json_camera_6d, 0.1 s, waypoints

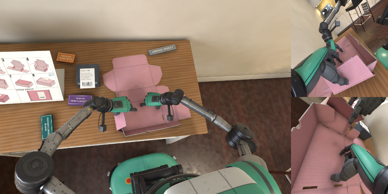R 20 54 1142, -14 29 95, -98 -16 -9, 53, tips 15 -1 124, 15 89 126, 6 45 64, -11 43 57, -22 42 52. L -96 75 1013, 6 28 96, -98 21 0, 59, tips 14 5 124, 15 -96 126, 6 -44 74, -10 -40 66, -21 -39 59. Base. Camera 1105, 13 -32 -94
{"right": {"position": [0.020, 0.054, 1.142], "rotation": [-0.126, 0.942, -0.312, -0.983, -0.162, -0.091], "gripper": 0.053, "thumb": [0.015, -0.001, 0.124], "index": [0.015, 0.089, 0.126], "middle": [0.006, 0.045, 0.064], "ring": [-0.011, 0.043, 0.057], "little": [-0.022, 0.042, 0.052]}, "left": {"position": [-0.096, 0.075, 1.013], "rotation": [0.203, 0.938, -0.282, -0.977, 0.213, 0.004], "gripper": 0.059, "thumb": [0.014, 0.005, 0.124], "index": [0.015, -0.096, 0.126], "middle": [0.006, -0.044, 0.074], "ring": [-0.010, -0.040, 0.066], "little": [-0.021, -0.039, 0.059]}, "base": [0.000, 0.000, 0.000]}

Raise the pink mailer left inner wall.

{"right": {"position": [0.022, 0.062, 1.163], "rotation": [-0.134, 0.938, -0.318, -0.983, -0.167, -0.080], "gripper": 0.037, "thumb": [0.015, 0.010, 0.125], "index": [0.016, 0.082, 0.126], "middle": [0.006, 0.045, 0.064], "ring": [-0.011, 0.043, 0.057], "little": [-0.022, 0.042, 0.052]}, "left": {"position": [-0.072, 0.068, 1.016], "rotation": [0.202, 0.937, -0.284, -0.978, 0.207, -0.013], "gripper": 0.055, "thumb": [0.016, -0.001, 0.125], "index": [0.015, -0.096, 0.126], "middle": [0.006, -0.044, 0.075], "ring": [-0.010, -0.040, 0.065], "little": [-0.021, -0.039, 0.059]}, "base": [0.000, 0.000, -0.001]}
